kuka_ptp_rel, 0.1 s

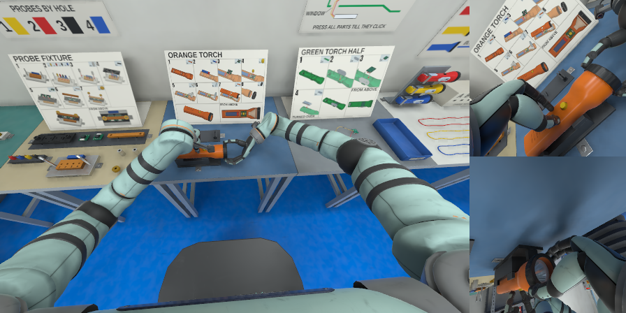R joints 66 33 -70 60 -64 85 -76, 495 -1 854, 1 100 0, -70 0 -72, 52, tips 12 6 104, 18 71 105, 3 71 105. L joints 41 27 -34 115 55 -120 91, 494 102 884, 2 0 -100, -100 0 -2, 4, tips 12 -28 105, 13 -51 105, 6 -37 62. Torso joints 236. Base. Head -4 48. Camera 134 -6 1349, 56 -4 -83, -7 -100 1

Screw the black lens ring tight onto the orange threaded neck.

R: PTP_REL {A1 0.91, A2 -3.43, A3 -1.70, A4 -7.59, A5 0.47, A6 8.33, A7 -1.44}
R: GRIP(53.0)
R: SET_thumb({thumb_x 0.2, thumb_y -3.6, thumb_z 0.0})
R: SET_index({index_x -0.1, index_y 1.7, index_z -0.1})
R: SET_middle({middle_x -0.1, middle_y 1.3, middle_z -0.1})
L: PTP_REL {A1 0.01, A2 -0.03, A3 -0.02, A4 0.00, A5 -0.01, A6 -0.05, A7 0.03}
L: GRIP(2.6)
